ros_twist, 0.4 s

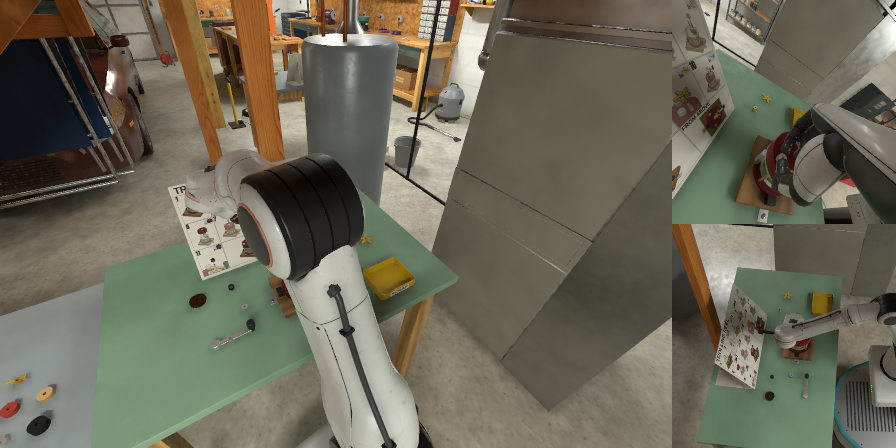R 579 -103 137, 0 -5 -100, -26 -96 5, 1, tips 24 50 155, 26 82 157, 9 63 94, -14 59 84, -31 58 76. Base. Camera 12 109 721, 64 -43 -63, -56 -83 0

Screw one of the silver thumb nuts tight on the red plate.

twist: {linear: {x: 0.000, y: 0.005, z: 0.000}, angular: {x: 0.05, y: -0.07, z: -2.12}}
gripper: {position: 0.000}
thumb: {thumb_x: 0.002, thumb_y: 0.005, thumb_z: -0.002}
index: {index_x: 0.001, index_y: -0.008, index_z: -0.005}
middle: {middle_x: 0.000, middle_y: 0.002, middle_z: -0.008}
ring: {ring_x: 0.000, ring_y: 0.002, ring_z: -0.006}
little: {little_x: -0.001, little_y: 0.002, little_z: -0.007}
cmd_vel: {linear: {x: 0.000, y: 0.000}, angular: {z: 0.000}}
